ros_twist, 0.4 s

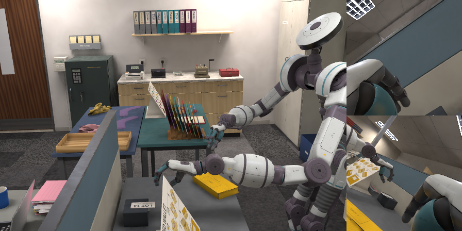R 597 -163 953, 49 41 -77, 59 49 64, 16, tips 22 32 154, 23 84 155, 9 54 92. L 969 278 980, 64 -11 -76, -75 14 -64, 24, tips 22 -35 153, 30 -80 155, 6 -80 154. Base. Camera 1187 1667 1714, -19 -94 -28, -98 20 -3

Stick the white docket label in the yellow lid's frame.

right_twist: {linear: {x: 0.000, y: 0.000, z: 0.000}, angular: {x: 0.00, y: 0.00, z: 0.00}}
right_gripper: {position: 0.016}
right_thumb: {thumb_x: 0.000, thumb_y: 0.000, thumb_z: 0.000}
right_index: {index_x: 0.000, index_y: 0.000, index_z: 0.000}
right_middle: {middle_x: 0.000, middle_y: 0.000, middle_z: 0.000}
left_twist: {linear: {x: 0.013, y: -0.002, z: -0.099}, angular: {x: -0.09, y: -0.42, z: 0.00}}
left_gripper: {position: 0.024}
left_thumb: {thumb_x: 0.000, thumb_y: 0.000, thumb_z: 0.000}
left_index: {index_x: 0.000, index_y: 0.000, index_z: 0.000}
left_middle: {middle_x: 0.000, middle_y: 0.000, middle_z: 0.000}
cmd_vel: {linear: {x: 0.000, y: 0.000}, angular: {z: 0.000}}
